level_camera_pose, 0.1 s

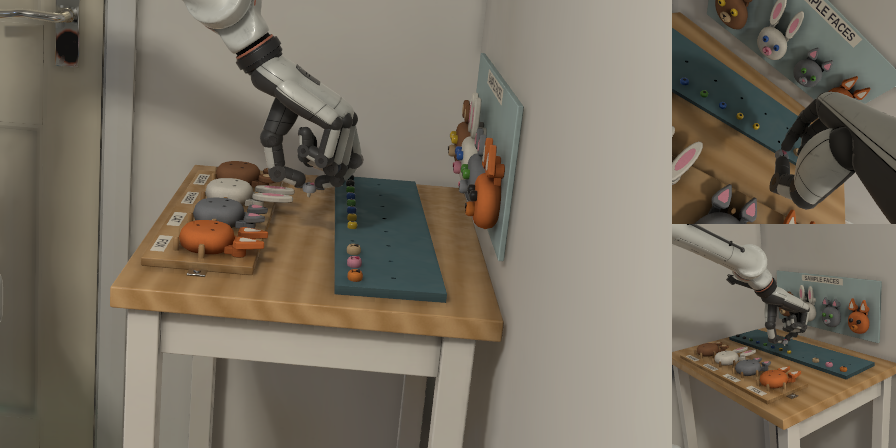R -5 394 1522, 0 100 0, 100 0 -2, 2, tips 24 49 154, 25 83 157, 9 62 95, -14 59 85, -30 57 77. Base. Camera 460, 2 28 96, 100 -8 0
R499599631500600500600500498002t500500500i500500500m500500500r500500500l500500500 B500500500

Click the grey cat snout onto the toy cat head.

R485598633498600500600502498000t500502499i500498499r500500499
